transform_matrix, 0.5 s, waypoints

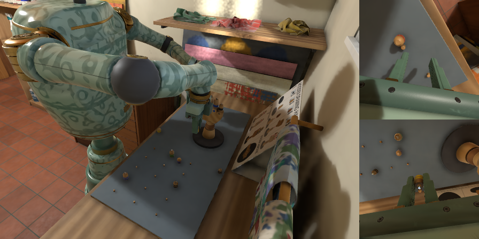R 446 -74 162, 0 0 -100, 29 96 0, 17. L 376 251 63, 0 1 -100, -38 92 1, 41. Base. Camera 483 -671 617, -14 81 -58, 98 19 4
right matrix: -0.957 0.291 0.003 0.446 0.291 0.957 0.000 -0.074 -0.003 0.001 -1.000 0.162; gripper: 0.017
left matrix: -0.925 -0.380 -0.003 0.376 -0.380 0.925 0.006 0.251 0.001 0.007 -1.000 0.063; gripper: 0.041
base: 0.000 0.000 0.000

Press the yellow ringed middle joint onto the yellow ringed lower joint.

right matrix: -0.957 0.291 0.001 0.458 0.291 0.957 0.000 0.026 -0.001 0.000 -1.000 0.248; gripper: 0.000
left matrix: -0.925 -0.380 -0.003 0.376 -0.380 0.925 0.006 0.251 0.000 0.006 -1.000 0.063
